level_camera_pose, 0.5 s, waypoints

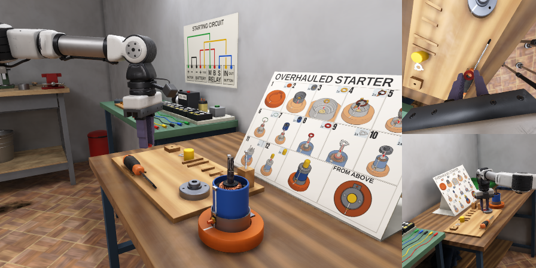R -141 195 680, 1 100 1, -32 1 -95, 23. Camera 298, 0 25 97, 100 2 0
R465549420501600501468501405023

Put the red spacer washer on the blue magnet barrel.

R494537382501600500468501405019
